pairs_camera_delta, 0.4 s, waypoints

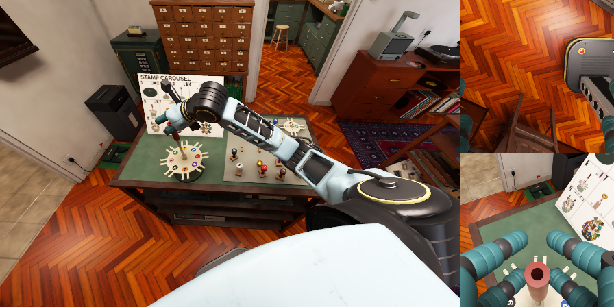R -199 -106 492, -71 2 70, 50 -69 53, 14, tips 19 -15 131, 19 15 131, -19 16 131, -19 -16 131. L -509 179 143, 0 61 79, 90 -34 27, 112, tips 19 66 131, 19 -66 131, -19 -66 131, -19 66 131. Base. Head -26 52. Camera 621, 0 -61 -79

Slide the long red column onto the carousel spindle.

R: position x=+1 y=+27 z=+36 grip=+1 thumb thumb_x=+0 thumb_y=+0 thumb_z=+0 index index_x=+0 index_y=+0 index_z=+0 middle middle_x=+0 middle_y=-12 middle_z=-4 ring ring_x=+0 ring_y=+12 ring_z=-5 | L: position x=+0 y=+0 z=+0 | base forward=+0 left=+0 turn_left=+0.0
